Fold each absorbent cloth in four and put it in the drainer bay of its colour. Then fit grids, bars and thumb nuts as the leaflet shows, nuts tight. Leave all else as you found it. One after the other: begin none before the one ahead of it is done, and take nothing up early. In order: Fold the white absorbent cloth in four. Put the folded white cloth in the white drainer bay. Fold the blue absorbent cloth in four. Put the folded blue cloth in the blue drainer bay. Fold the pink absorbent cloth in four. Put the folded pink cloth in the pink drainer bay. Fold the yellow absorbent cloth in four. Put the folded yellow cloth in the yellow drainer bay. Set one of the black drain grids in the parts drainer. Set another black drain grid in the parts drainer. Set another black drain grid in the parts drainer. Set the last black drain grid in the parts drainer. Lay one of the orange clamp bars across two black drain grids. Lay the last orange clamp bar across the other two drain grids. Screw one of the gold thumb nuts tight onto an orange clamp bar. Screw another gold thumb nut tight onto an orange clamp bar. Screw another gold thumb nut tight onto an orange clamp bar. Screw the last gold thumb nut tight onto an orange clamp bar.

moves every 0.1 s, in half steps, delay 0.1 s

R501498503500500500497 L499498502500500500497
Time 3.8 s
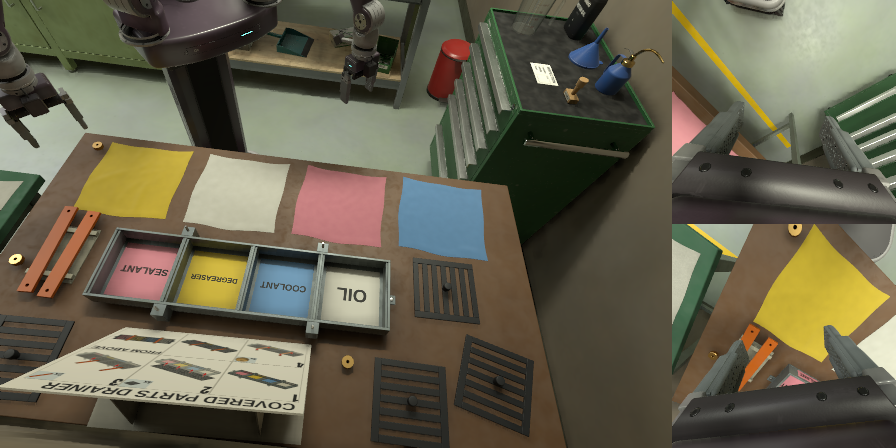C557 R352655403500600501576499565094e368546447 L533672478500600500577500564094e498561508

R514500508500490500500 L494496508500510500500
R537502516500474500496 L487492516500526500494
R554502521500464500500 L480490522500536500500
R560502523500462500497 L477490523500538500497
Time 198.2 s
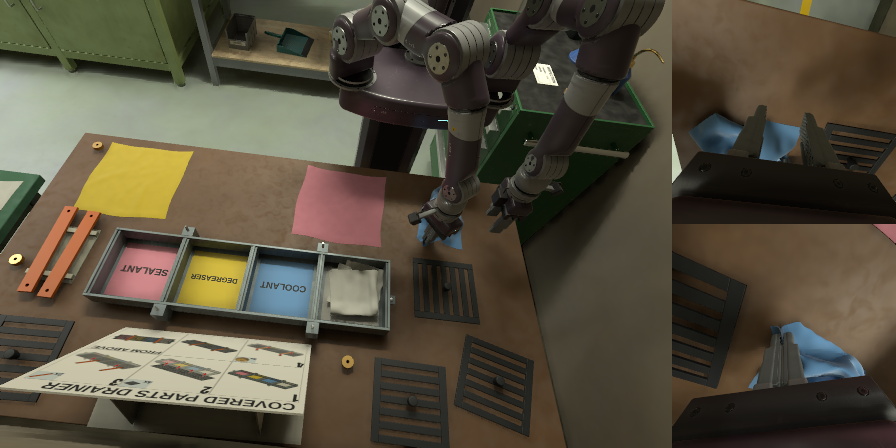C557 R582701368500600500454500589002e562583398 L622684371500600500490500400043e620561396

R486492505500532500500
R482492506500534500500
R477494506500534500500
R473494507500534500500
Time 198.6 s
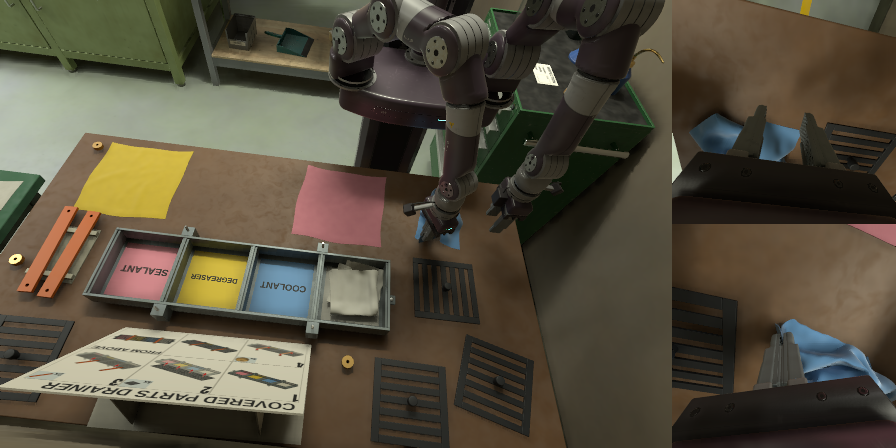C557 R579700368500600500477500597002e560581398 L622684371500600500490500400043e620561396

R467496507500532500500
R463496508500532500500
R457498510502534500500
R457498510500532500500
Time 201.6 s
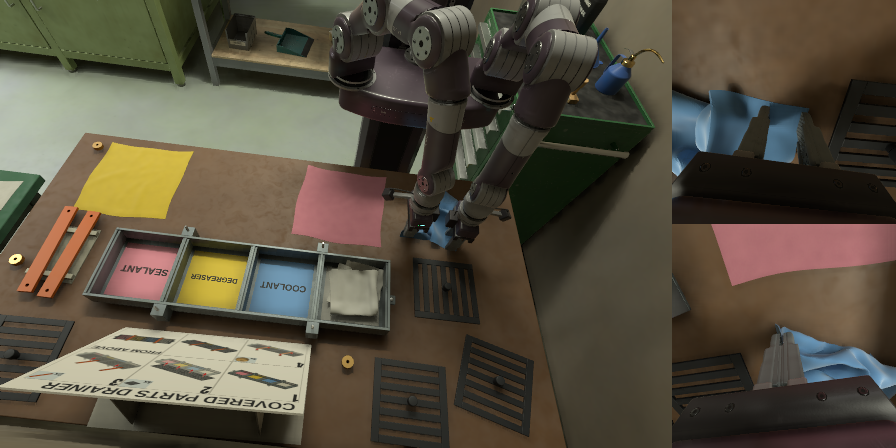C557 R568699370500600500509500600002e554578397 L599704366500600500482500402036e603578386

hold
hold
hold
L500502504500500500493
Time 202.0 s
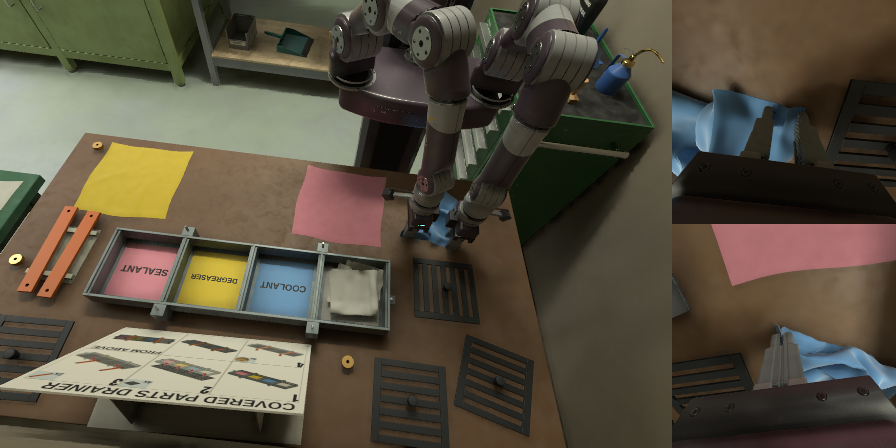C557 R568699370500600500509500600002e554578397 L599704366500600500482500402028e603579386

hold
hold
L498502504500500500492
hold
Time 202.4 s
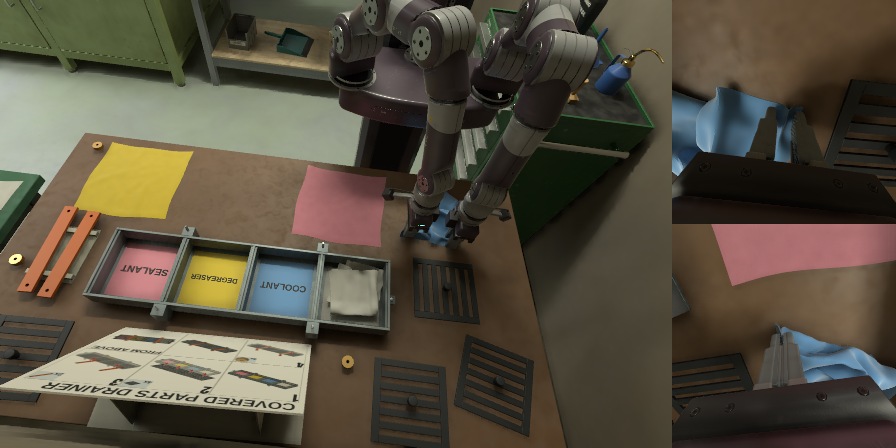C557 R568699370500600500509500600002e554578397 L599704366500600500482500402013e603578386

L500502502
hold
L500502502500500500495
hold
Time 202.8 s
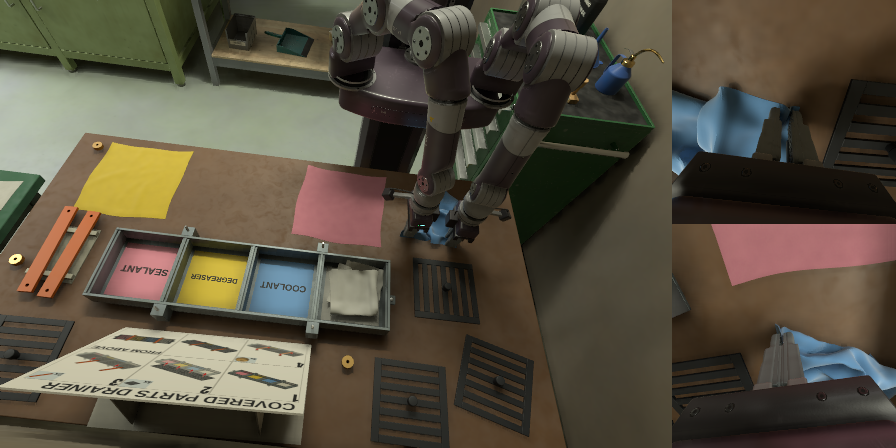C557 R568699370500600500509500600002e554578397 L599704366500600500482500402006e603578386

hold
hold
L500502502500500500495
hold
hold
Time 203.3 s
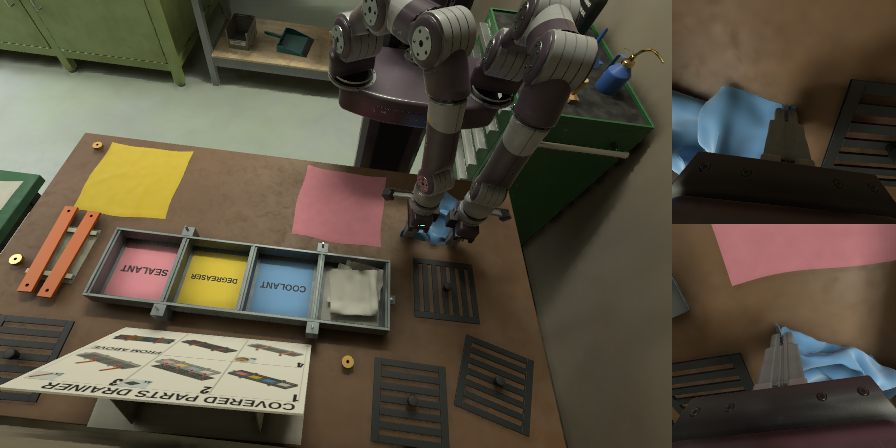C557 R568699370500600500509500600002e554578397 L599704366500600500482500402002e603578386

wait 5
L500496504
R500496502 L500488504
R500492502 L498478502
R498488502 L498470502
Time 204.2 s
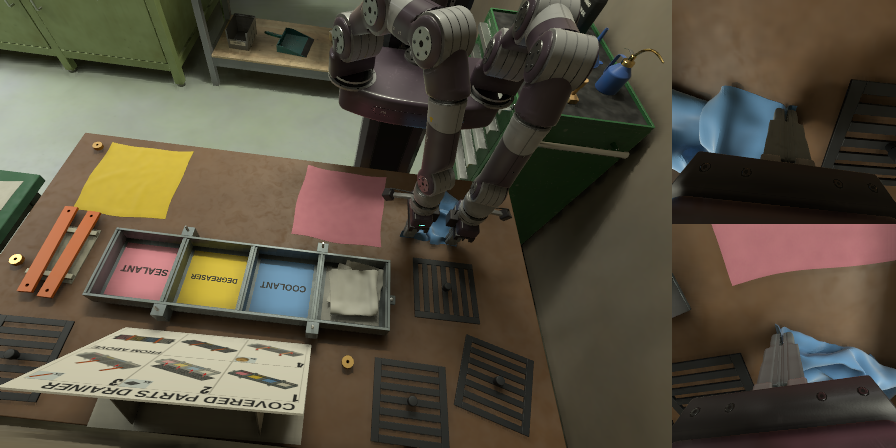C557 R568699370500600500509500600002e554578397 L599702366500600500482500402002e603577387

R498482504 L504464504500498500500
R498472504 L510458503500496500500
R500458504 L517450504500494500500
R501450506 L523444506500494500500
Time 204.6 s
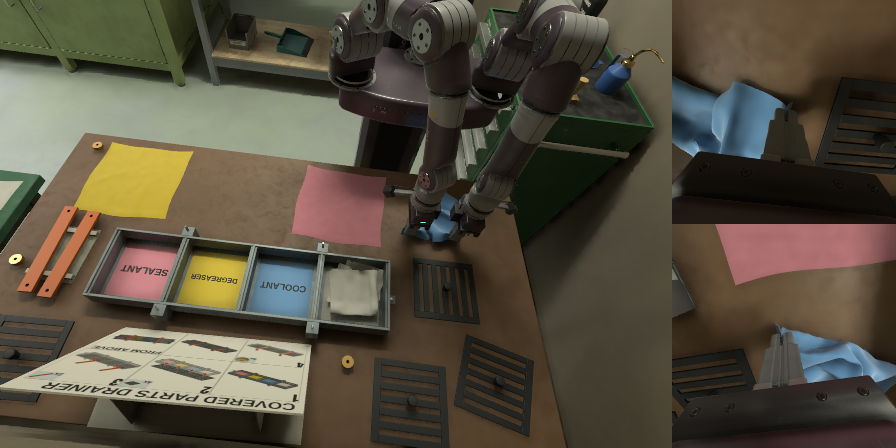C557 R568694371500600500509500600002e553573400 L600694366500600500483499401002e605569391

R501440506 L529440507502494500500
R499434506 L531438507502494498500
R498434504 L528436503500494498500
R498436504 L526436501500494498500
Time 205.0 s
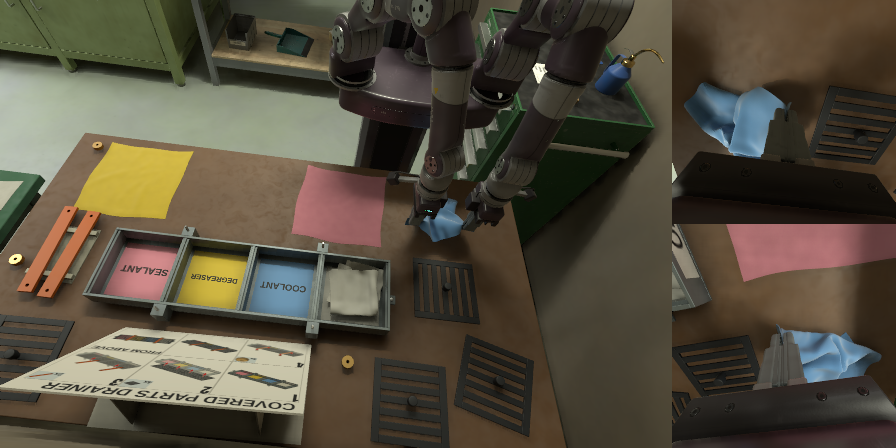C557 R568682371501600500509500600002e550564405 L606682367500600500488500401002e611559398

R498436502 L524436500
R498436500 L522436498502498500500
R498434496e488464521 L519434494
R497432492e488464519 L519434492e514468535
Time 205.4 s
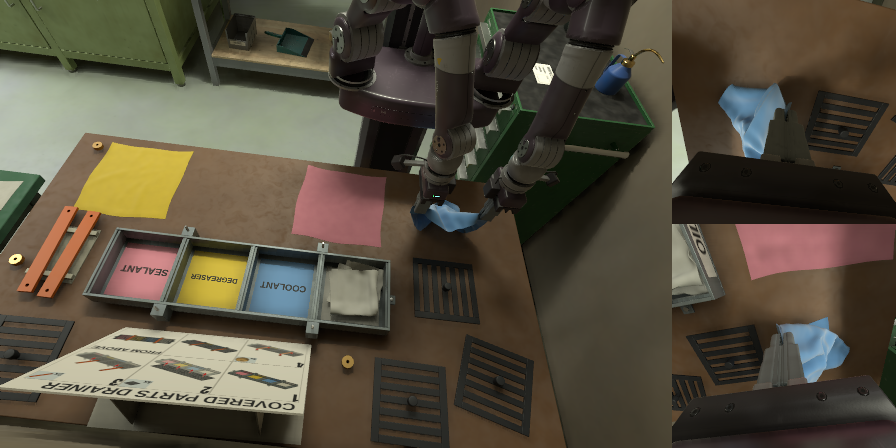C557 R568669371501600500509500600002e547555411 L611668366500600500490500400002e614551406

R497434490 L517436490e512476535
R495438490 L517438490
R495444488 L513442489
R495450488 L509450487
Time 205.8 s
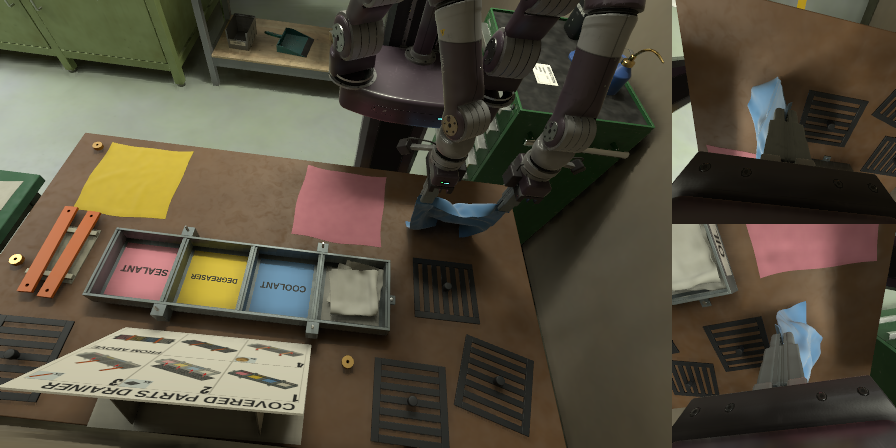C557 R567655369501600500509500600002e544550415 L615655364500600500490500400002e617546413

R495458486 L505458487
R497464486 L505464485
R497468486 L503468486
R496470484 L503470486
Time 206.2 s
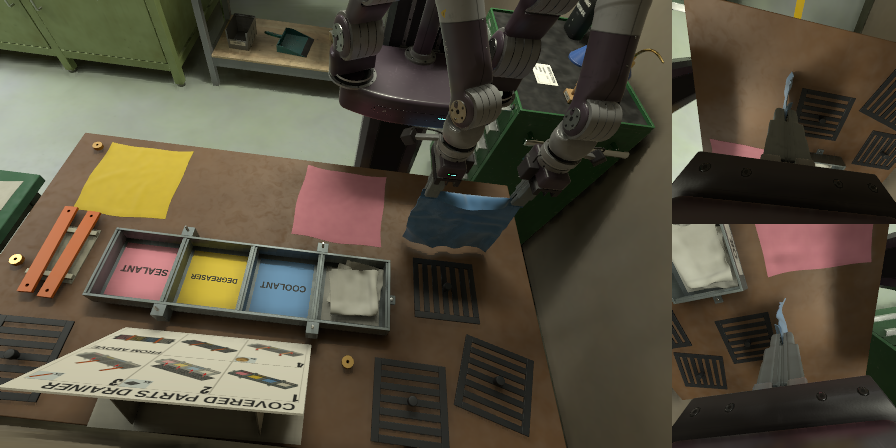C557 R567647366501600500509500600002e542548417 L616647361500600500490500400002e617544414

R496472484 L500472484
R496478482 L498476482
R496482480 L498480480
R496486482 L498486480
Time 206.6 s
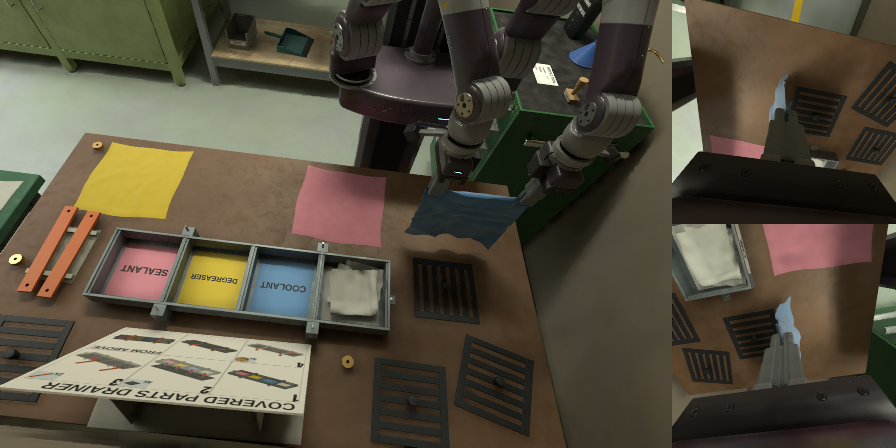C557 R566642362501600500509500600002e542548416 L617642357500600500490500400002e617543414

R497490490 L499492488
R498496498
hold
hold
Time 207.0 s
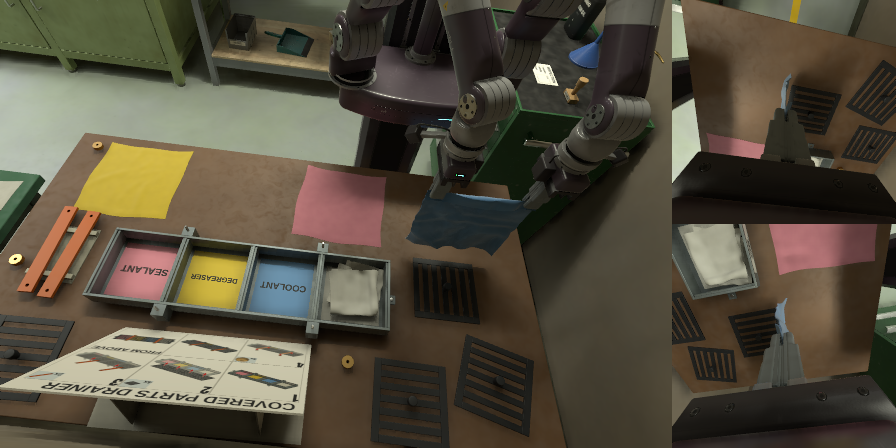C557 R566641359501600500509500600002e542548415 L617641354500600500490500400002e617544413

hold
hold
hold
hold
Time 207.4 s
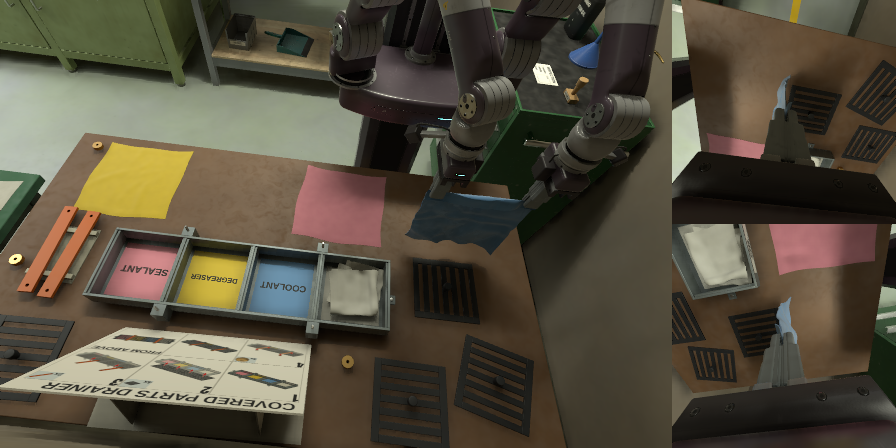C557 R566641359501600500509500600002e542548415 L617641354500600500490500400002e617544413

hold
hold
hold
hold
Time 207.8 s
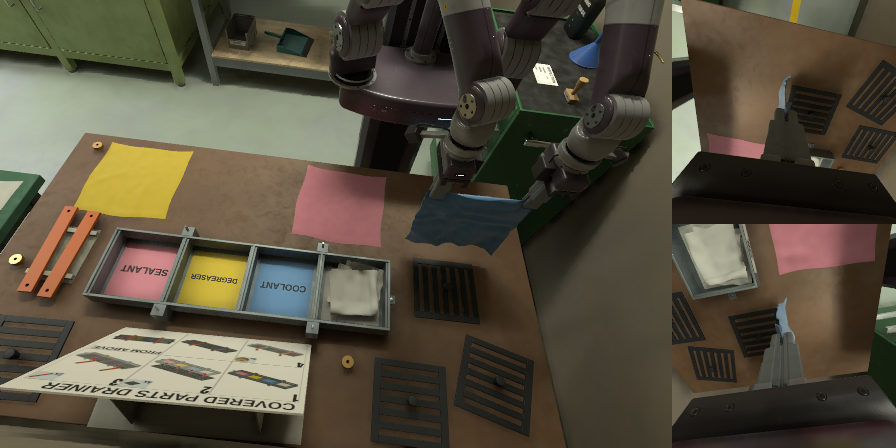C557 R566641359501600500509500600002e542548415 L617640354500600500490500400002e617544413

hold
hold
hold
hold
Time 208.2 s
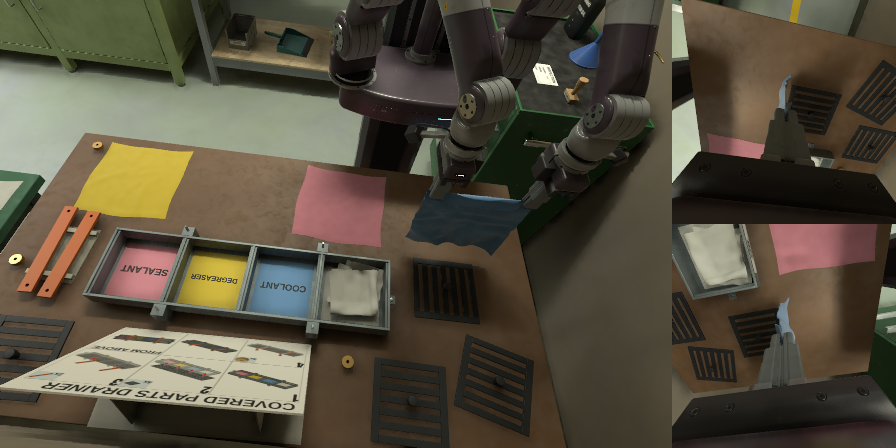C557 R566641359501600500509500600002e542548415 L617641354500600500490500400002e617544413

hold
hold
hold
hold
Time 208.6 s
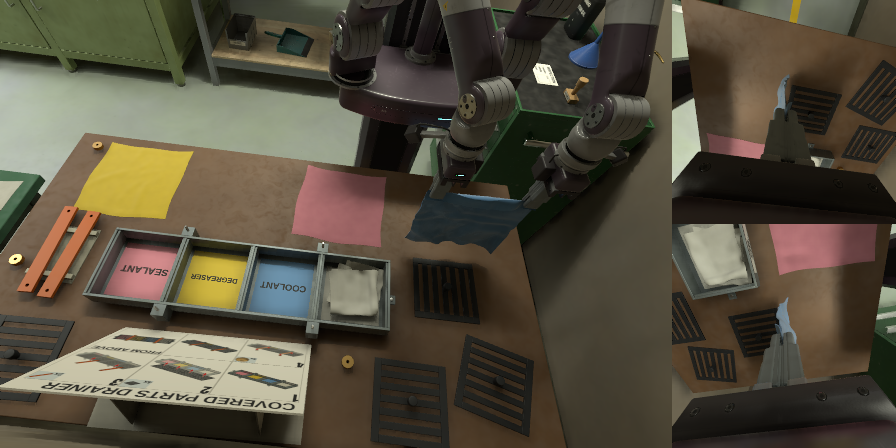C557 R566641359501600500509500600002e542548415 L617641354500600500490500400002e617544413

hold
hold
hold
hold
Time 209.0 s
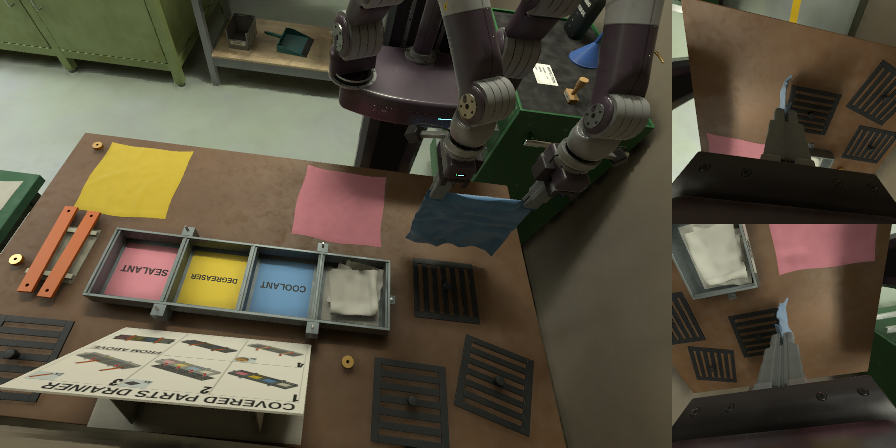C557 R566641359501600500509500600002e542548415 L617641354500600500490500400002e617544413

hold
hold
hold
hold
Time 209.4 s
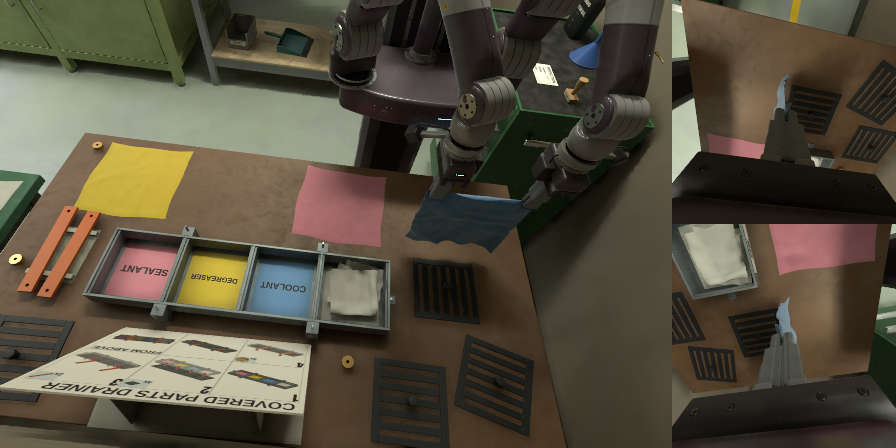C557 R566641359501600500509500600002e542548415 L617641354500600500490500400002e617544413

hold
hold
hold
hold
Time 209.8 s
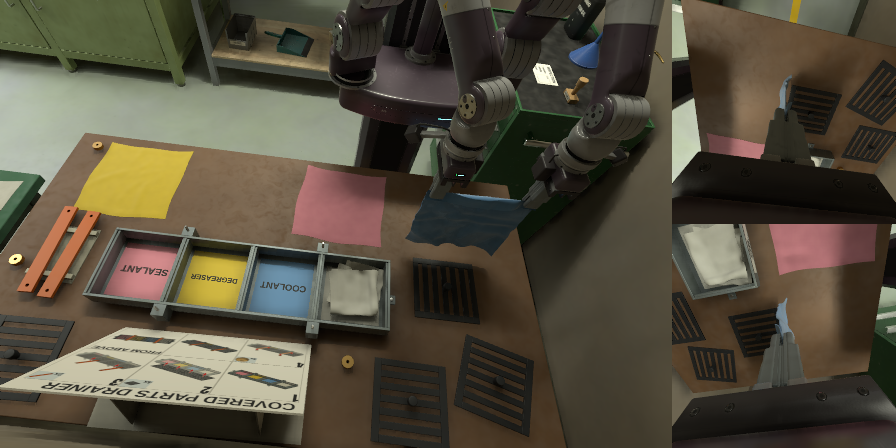C557 R566641359501600500509500600002e542548415 L617641354500600500490500400002e617544413

hold
hold
hold
hold
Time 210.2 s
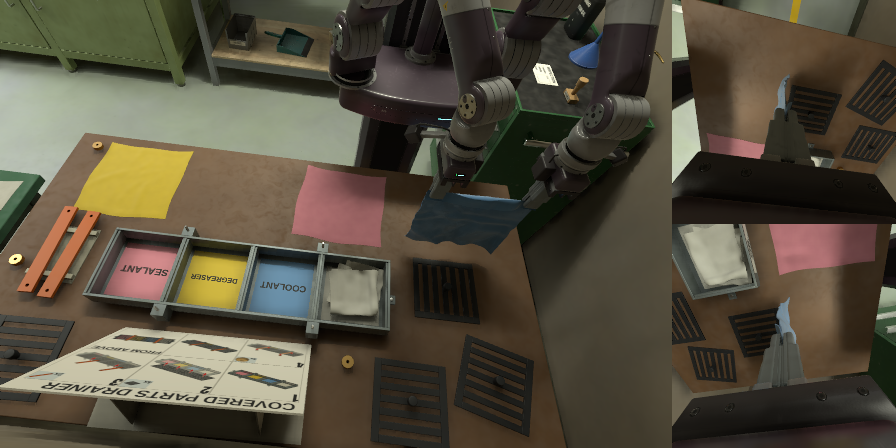C557 R566641359501600500509500600002e542548415 L617641354500600500490500400002e617544413

hold
hold
hold
hold
hold
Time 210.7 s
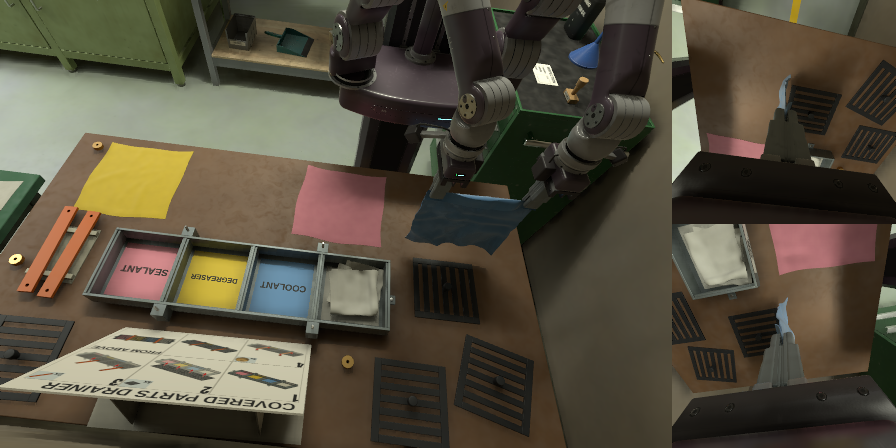C557 R566641359501600500509500600002e542548415 L617641354500600500490500400002e617544413

hold
hold
hold
R498506504 L498506502
R498514504 L498512504
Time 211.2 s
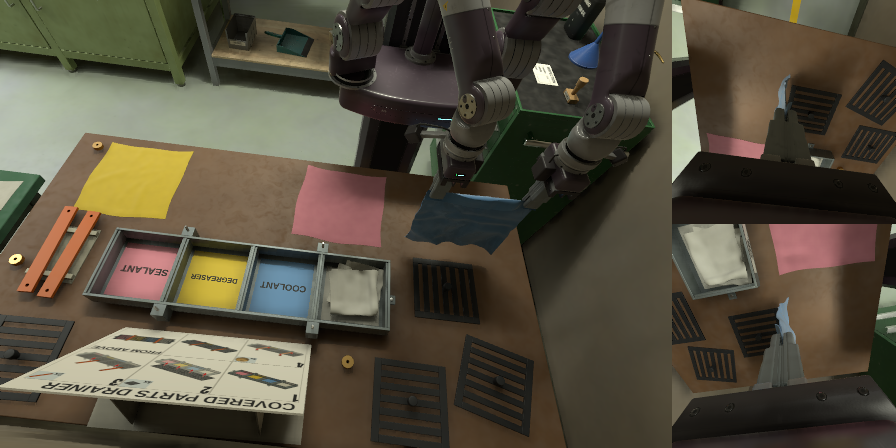C557 R566641359501600500509500600002e542548415 L617641354500600500490500400002e617544412

R501518506 L499516506
R501518510 L501518510
R502518518 L502518518
R503518526 L503518526
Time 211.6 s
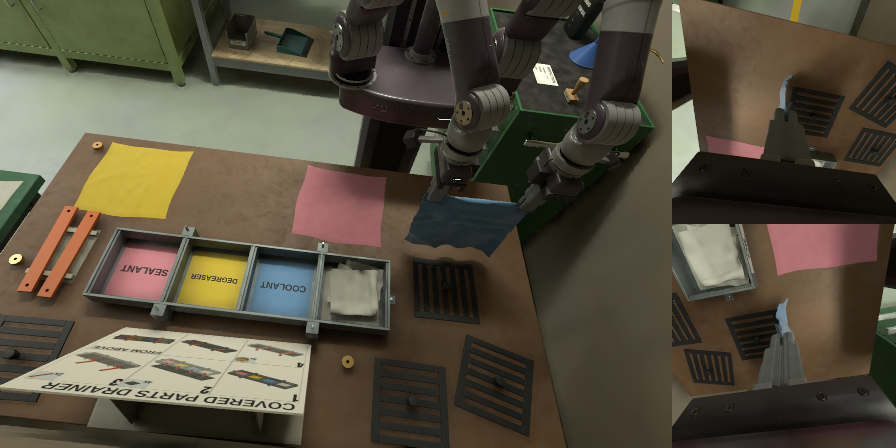C557 R566645361501600500509500600002e542549414 L617645356500600500490500400002e617545412

R501518534 L501518534
R502520538 L502520540
R504520540 L502520540
R504518538 L504520538
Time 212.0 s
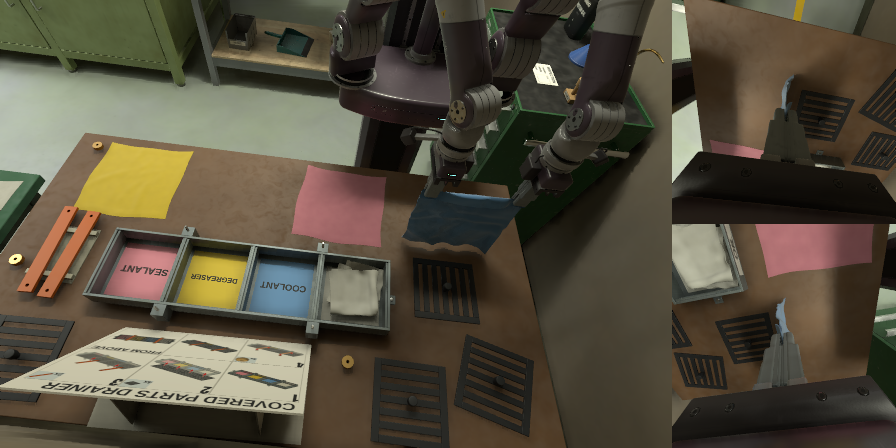C557 R567650368500600500509500600002e543548417 L617650363500600500490500400002e618544415

R504520538 L504520538
R502520538 L504520536
R502524538 L502524538
R504526536 L502526538
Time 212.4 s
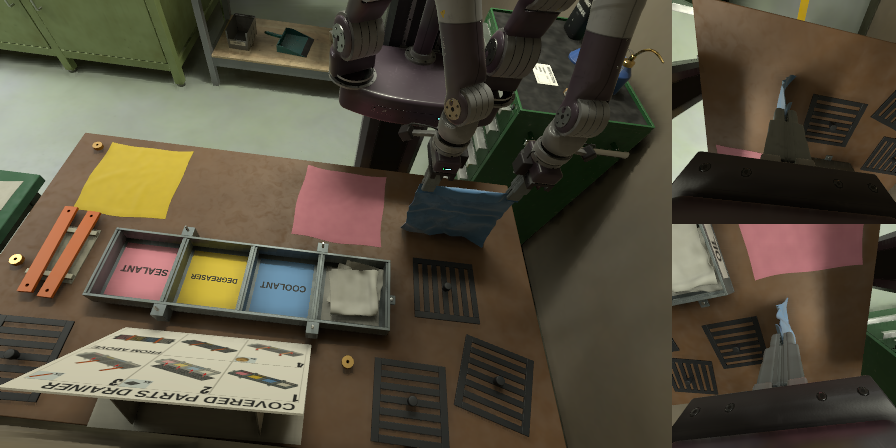C557 R567654376500600500509500600002e544547420 L618655371500600500490500400002e618544417

R504530536 L504530538
R504534538 L504532536
R504536538 L504534538
R504534538 L504534538
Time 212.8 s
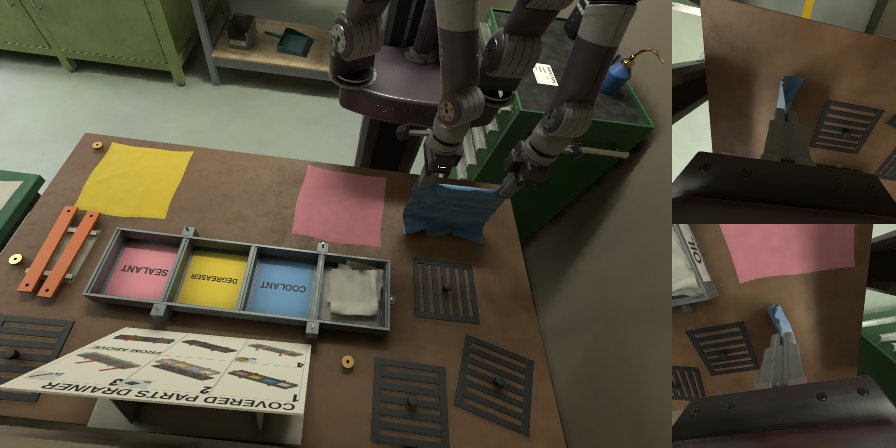C557 R568662383500600500509500600002e546549420 L619662378500600500490500400002e618545417

R502534538 L502534538
R502536538 L502534538
R504538538 L502536538
R504538538 L504538538
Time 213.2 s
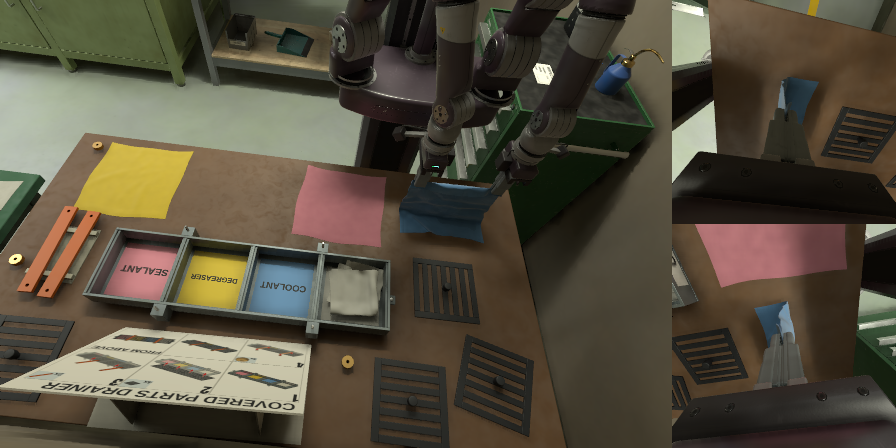C557 R569670391500600500509500600002e549551420 L620669386500600500490500400002e619548415

R504538536 L504538536
R504540538 L504538536
R502540538 L504538536
R502538536 L502540536
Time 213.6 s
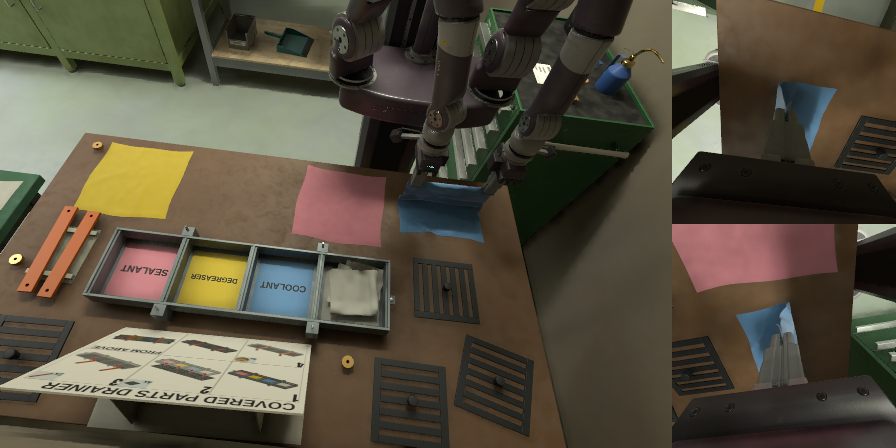C557 R570678398500600500510500600002e554556419 L620678393500600500490500400002e619553411

R504538536e512512495 L502540536e503530486
R504540536e529526491 L502538536e503532490
R503540534 L503536534
R503534530 L503534528
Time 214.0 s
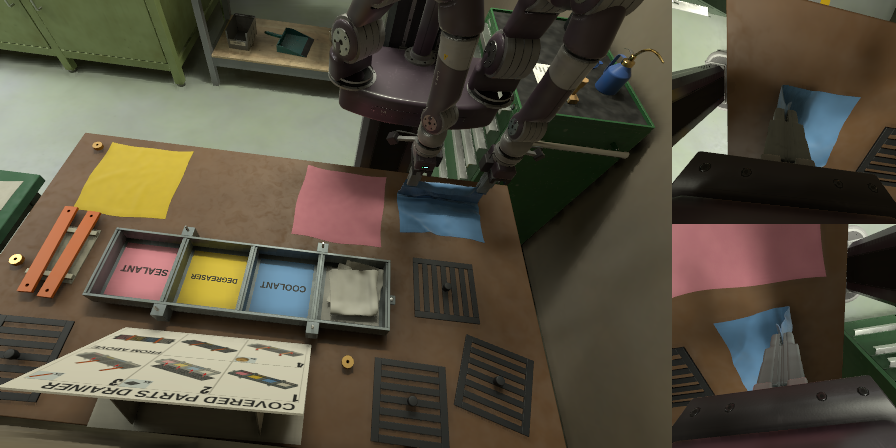C557 R570687405500600500510500600002e560561417 L621686400500600500490500400002e620559407

R503532526 L502534524
R500534524 L500532524
R500532522 L500530522
R500530522 L500528520
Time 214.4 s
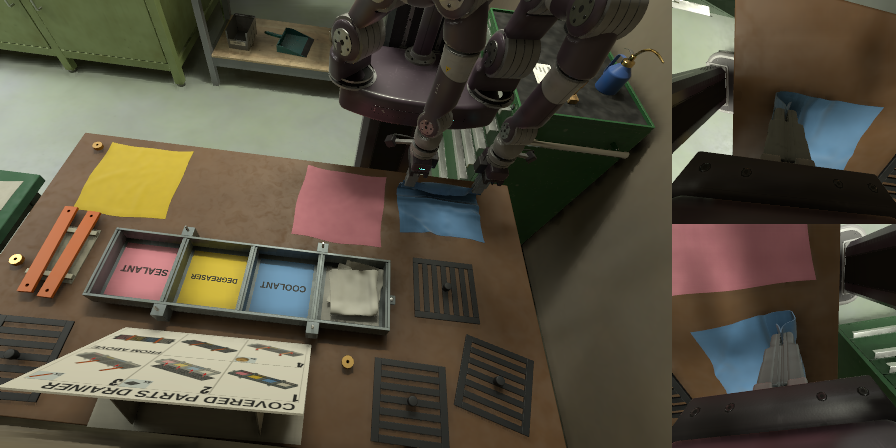C557 R571694410500600500510500600002e564567416 L622694405500600500490500400002e621566403

R502526520 L500526520
R502524518 L500524520
R499518514 L501518514
R499512510500500500514 L501510510498500500514
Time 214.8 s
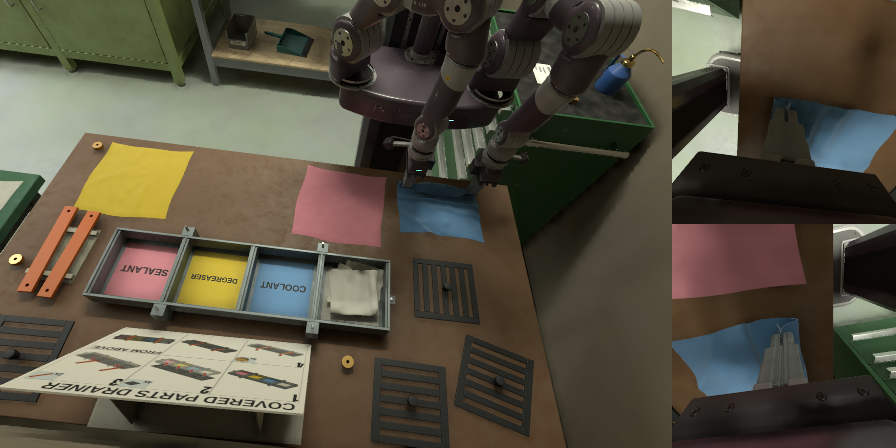C557 R571699413500600500510500600002e568572416 L622699408500600500490500400002e622572400

R499506508500500500508 L499506510500500500508
R501502506500500500511 L499502506500500498508
R499500506 L498500504
R499498506500500498503 L498496504500500500510
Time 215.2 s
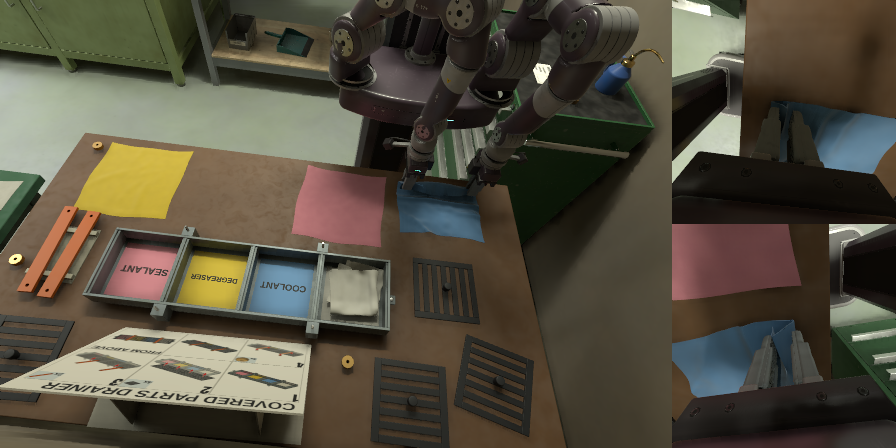C557 R571700415500600500509500600021e569573416 L622700410500600500490500400021e622573399

R499490506 L499490508
R499480508500500500504 L499480510500500500504
R499472510 L499472510
R499468506500500500507 L499468506500500500507
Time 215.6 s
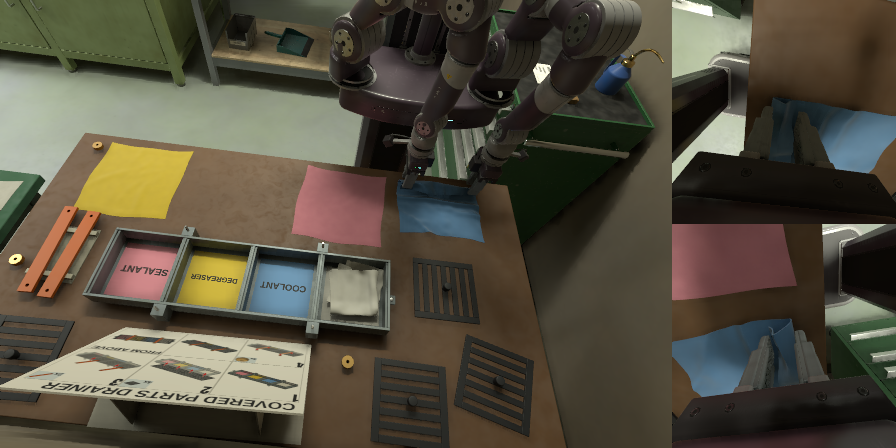C557 R571697416500600500509500600028e568569419 L622697411500600500490500400028e622570402

R497470492e486472503 L497470492
R495474474500500500507 L495474474500500500507
R494480458 L494480458
R493486448 L493486450
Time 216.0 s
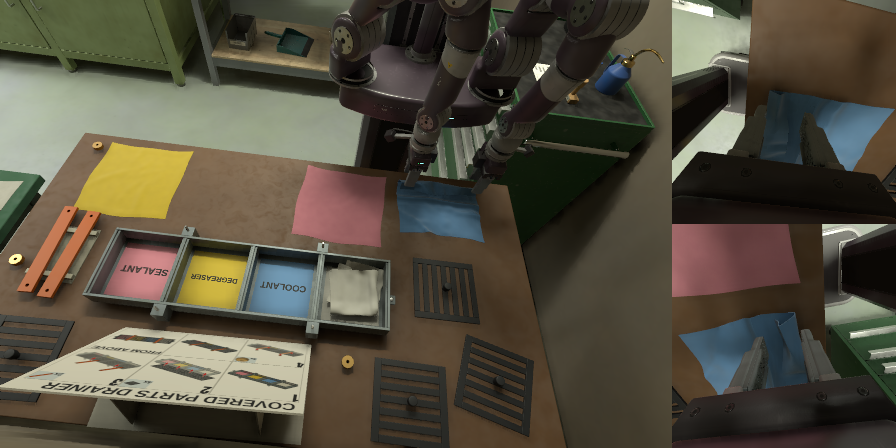C557 R571691411500600500509500600042e564565417 L622691407500600500490500400042e621564404

R495492448 L493490448
R497496450500500500504 L491496451500500500504
R501500450e491502489 L487502453e489504471
R503504449e488514479 L483504451e486506465
